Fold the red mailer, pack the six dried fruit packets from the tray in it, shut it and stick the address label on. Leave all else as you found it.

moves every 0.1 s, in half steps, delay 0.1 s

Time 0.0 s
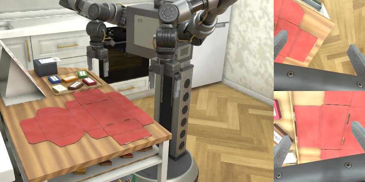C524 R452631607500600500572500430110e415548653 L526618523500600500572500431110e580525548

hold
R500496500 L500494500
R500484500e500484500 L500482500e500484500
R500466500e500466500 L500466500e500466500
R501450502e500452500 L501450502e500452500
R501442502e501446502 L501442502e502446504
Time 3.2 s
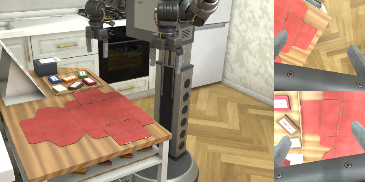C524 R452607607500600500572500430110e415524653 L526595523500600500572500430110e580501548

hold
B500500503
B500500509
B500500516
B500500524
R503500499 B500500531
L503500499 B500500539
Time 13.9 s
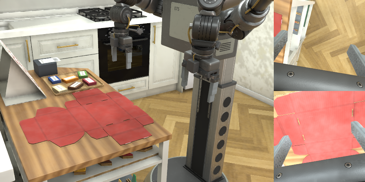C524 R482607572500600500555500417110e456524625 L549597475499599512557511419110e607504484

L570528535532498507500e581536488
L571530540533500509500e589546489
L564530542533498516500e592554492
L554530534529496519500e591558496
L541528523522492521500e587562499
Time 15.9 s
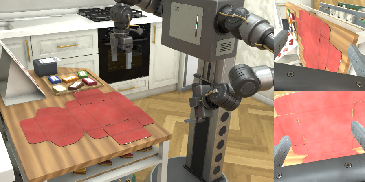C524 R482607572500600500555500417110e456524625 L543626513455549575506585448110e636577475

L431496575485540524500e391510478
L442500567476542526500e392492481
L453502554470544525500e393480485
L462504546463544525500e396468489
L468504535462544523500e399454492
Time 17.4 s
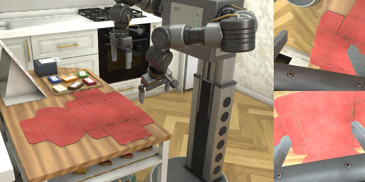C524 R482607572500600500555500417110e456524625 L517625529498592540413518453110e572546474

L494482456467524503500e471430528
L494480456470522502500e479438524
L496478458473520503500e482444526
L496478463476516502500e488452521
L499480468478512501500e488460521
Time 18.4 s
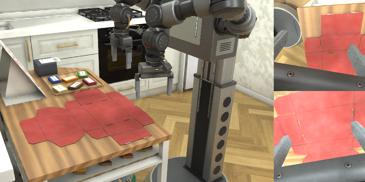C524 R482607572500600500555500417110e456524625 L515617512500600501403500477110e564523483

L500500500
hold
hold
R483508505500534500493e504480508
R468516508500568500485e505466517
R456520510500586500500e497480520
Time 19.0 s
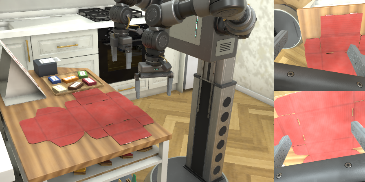C524 R482607572500600500550500413110e456523625 L515617511500600500403500478110e564523484

R456520512500588500482e489502519
R456520510500588500500e487506519
R454520509500588500492e488508517
R456520510500590500500
R458520511500590500493
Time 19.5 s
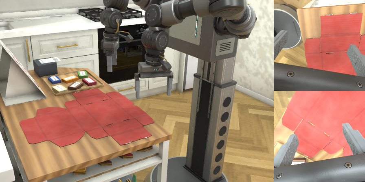C524 R471612574500600500478500402080e455521630 L515617511500600500403500478110e564523484

R458520511499588502500
R454522509499588502492e481526517
R456522510500588500500e489512513
R456520510500588500493e492508512 L496502505
R456520510499588502500e489516513 L473518522
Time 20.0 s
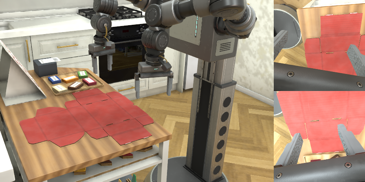C524 R460618577501600500417501445065e450527634 L515617511500600500403500478110e564523484

R458520511499588502492 L446534545
R456522512500588500500 L428546559
R454522511500588500493 L423548562
R456522510500588500500e493512508 L426548559499500502500
R459520509500588500492e494512506 L428548559
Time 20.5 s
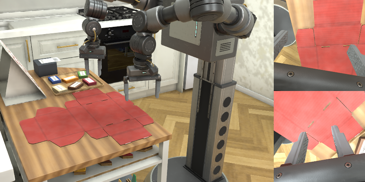C524 R449623579500600500401500517043e447533637 L503625521501600500403501478110e549528491

R459518509499588502500e493514508 L430546560
R459520509499588502493e490526511 L428546559
R456522512500588500500 L426548561
R454522511500588500492e494518504 L429550558
R456522510500588500500e496516499 L443554548
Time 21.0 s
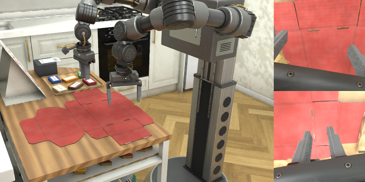C524 R439628582500600500440500580028e445538639 L485637536500600500403500478110e530539506

R459518509499588502493 L460558535
R459520509500590500500 L479556518
R457520508500590500495 L492548506
R456524510502588501500e499518496 L498528499
R459526509502586501493e500518494 Le499502502
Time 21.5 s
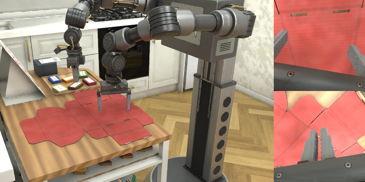C524 R428633584501600500512500599006e443544640 L476650544500600500403500478110e522550516

R461536508499580502500e498532495
R468550508499570502500e498544493
R478558507500544500500e498546493
R490554503
R499530497
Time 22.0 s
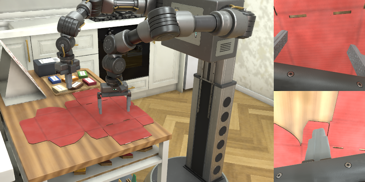C524 R419644586500600500567500574000e443552638 L476652544500600500403500478110e522550516

hold
R502500501
hold
hold
hold
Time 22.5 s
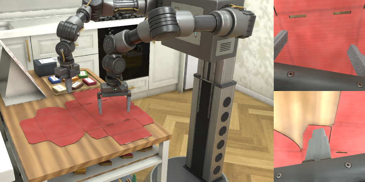C524 R419647586500600500568500574000e443555637 L476651543500600500403500478110e521550516

R503522516
R505544527
R507556528
R507550515 L499500502
R508536503
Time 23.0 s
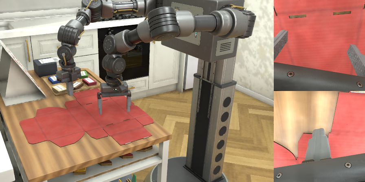C524 R420654590500600500568500574000e442559640 L476651543500600500403500478110e522550516

R508522494 L501502496
R510508484 L506504489
R515504476 L513508481
R521504465 L516514474
R522504463 L518518468
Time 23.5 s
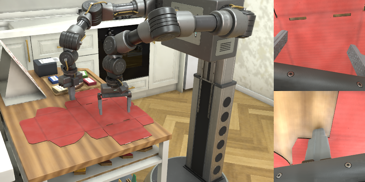C524 R422659588500600500568500574000e443563639 L477652542500600500403500478110e522550515

R520504469 L514520471
R509504480 L511522481
R498500489 L505522493
R487496495 L501522498
R480498497 L498518499
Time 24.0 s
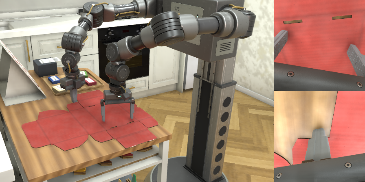C524 R425659583500600500568500574000e445564634 L480657537500600500403500478110e525554511

R480500497 L500516500
R488506498 L500520500
R494510500 L499526502
hold
R496510499
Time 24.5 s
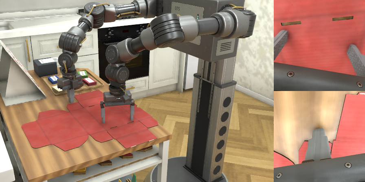C524 R422659582500600500568500574000e446564631 L480659537500600500403500478110e524555512

hold
hold
R497508497500498500500
R498506495500496500500
R499504491 L499526502
R502504488
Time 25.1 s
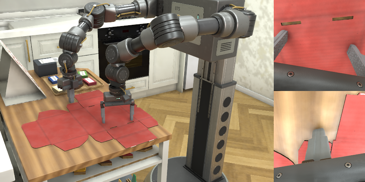C524 R421659582500600500567500575000e446564631 L480659537500600500403500478110e524555512

R503502486 L500526500
R502500488
R498494493
R499486491
R501476490
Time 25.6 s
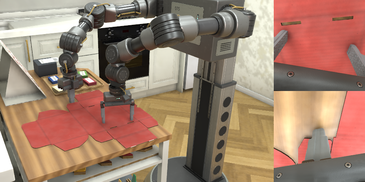C524 R422658581500600500567500575000e446564630 L480659537500600500403500478110e524555511

R502470488
R504466482
R507464479
R511464474
R513468469
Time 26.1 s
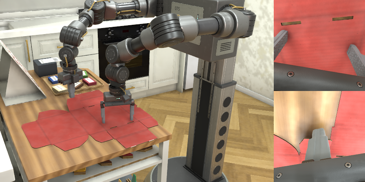C524 R423650579499600500567500575000e446559630 L480659536500600500403500478110e524555511

R517478464e514480477
R518490460
R523500453
R526508450
R524506451
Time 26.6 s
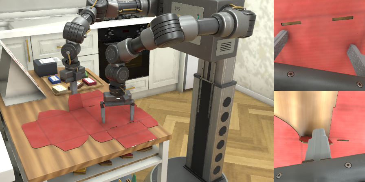C524 R428646571500600500566500575000e449555624 L480659536500600500403500478110e524555512

R523506453
R522512457 L499526502
R521520459
R517530464
R515536469
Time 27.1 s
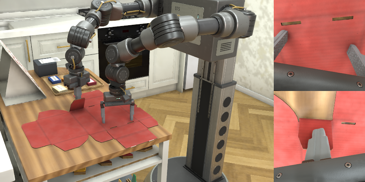C524 R435648560500600500566500575000e455558614 L480659536500600500403500478110e524555512

R511540476
R507540481
R503536486
R499524491
R493490502
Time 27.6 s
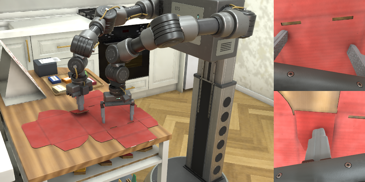C524 R437656556500600500566500575000e461565608 L480659536500600500403500478110e524555512

R486452516
R473428535 L500526500
R469426553
R480436574e443432588
R505454589e445432601
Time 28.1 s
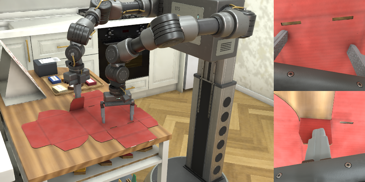C524 R433643564499600499566501575000e454556616 L480659536500600500403500478110e524555512

R537480594
R562504590
R575516582
R580522579e475508570
R580522579e486490552
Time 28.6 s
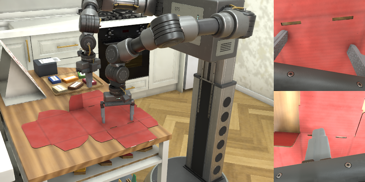C524 R446640586499600499566501575000e443548640 L480659536500600500403500478110e524555511

R581524577e488490545
R576526574e492502535
R567528564
R552526550
R539522535
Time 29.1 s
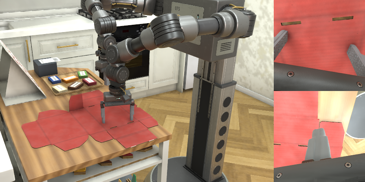C524 R464645604499600499566501575000e440548651 L480659536500600500403500478110e524555511

R521514518
hold
hold
hold
hold
hold
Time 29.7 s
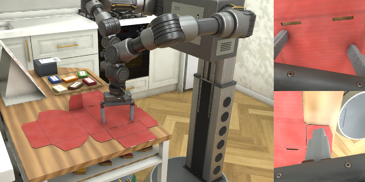C524 R469647607500600500566500575000e439550653 L480659536500600500403500478110e524555511

R493504495
hold
R493504495
hold
hold
R496506499
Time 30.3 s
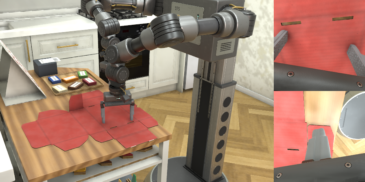C524 R468647607500600500566500575000e439551653 L480659536500600500403500478110e524555511

R490526509
R485548518
R486558516
R492554506
R499540496
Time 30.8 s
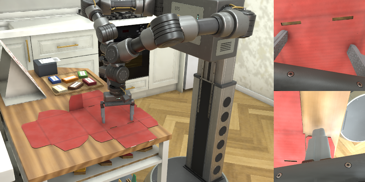C524 R466656610500600500566500575000e439556655 L480659536500600500403500478110e524555511

R501526492
R501512490
R502506488
R505506487
R505502487
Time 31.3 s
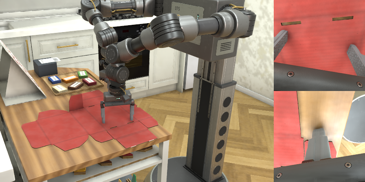C524 R467659609499600500566500575000e439560654 L480659536500600500403500478110e524555511

R504496489
R501488492
R501476490e499476496
R503470486e501470492 Le499514502
R506466483
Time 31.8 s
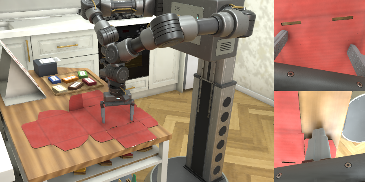C524 R467656608499600500566500575000e439559652 L480659536500600500403500478110e524555511

R508464477
R512464472
R516468467
R518478462
R522488457
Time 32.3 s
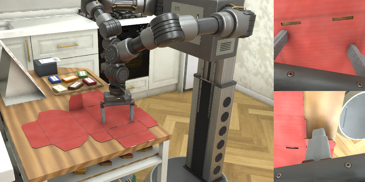C524 R470647604499600501567500575000e440551649 L480659536500600500403500478110e524555512

R526500452
R526508450
R524506451
R523504453
R522510455 L499526502
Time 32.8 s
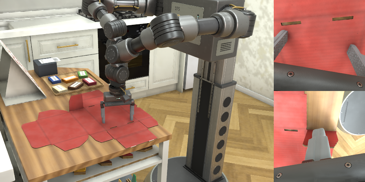C524 R476647594500600500566500575000e443551638 L480659536500600500403500478110e524555512

R521518459e517512457
R518528462e519518458
R516536467e518522462
R511538476
R507538481
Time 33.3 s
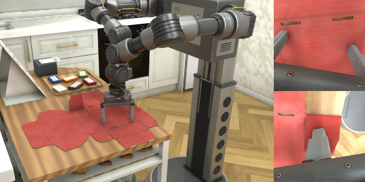C524 R482652585500600500566500575000e447555628 L480659536500600500403500478110e524555512

R503536486
R501524492
R492488504
R486450516 L500526500
R473428535
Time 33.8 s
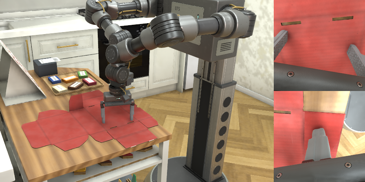C524 R482654584500600500566500575000e449559625 L480659536500600500403500478110e524555512

R461424550
R440438557
R420456559e470456596
R404486555e476476591
R394510547e478500586
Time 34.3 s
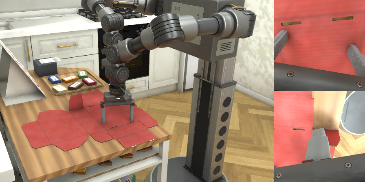C524 R469639597500600499566501575000e442546642 L480659536500600500403500478110e524555512

R390526542e482518574
R391530538e489516562
R399530534
R406528531
R421522525
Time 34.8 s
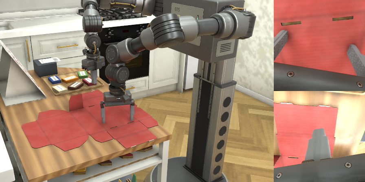C524 R444645607500600500566500575000e439548660 L480659536500600500403500478110e524555511

R440518521
R464512511
hold
hold
hold
